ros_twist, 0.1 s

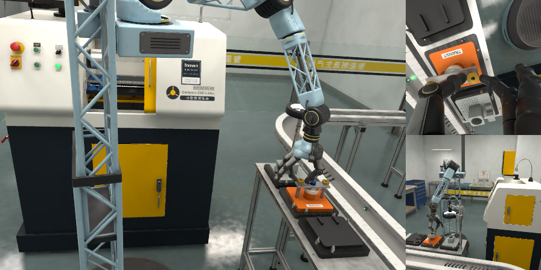R 701 -68 112, 0 0 -100, -85 53 -1, 27, tips 0 -27 176, 30 98 176, 0 24 178, -30 97 175. Base. Camera -124 -1000 799, 34 84 -42, 94 -33 9

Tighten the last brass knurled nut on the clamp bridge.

twist: {linear: {x: 0.004, y: -0.002, z: 0.017}, angular: {x: -0.01, y: 0.00, z: 1.75}}
gripper: {position: 0.027}
thumb: {thumb_x: 0.000, thumb_y: 0.000, thumb_z: 0.000}
index: {index_x: 0.000, index_y: 0.000, index_z: 0.000}
middle: {middle_x: 0.000, middle_y: 0.000, middle_z: 0.000}
ring: {ring_x: 0.000, ring_y: 0.000, ring_z: 0.000}
cmd_vel: {linear: {x: 0.000, y: 0.000}, angular: {z: 0.00}}
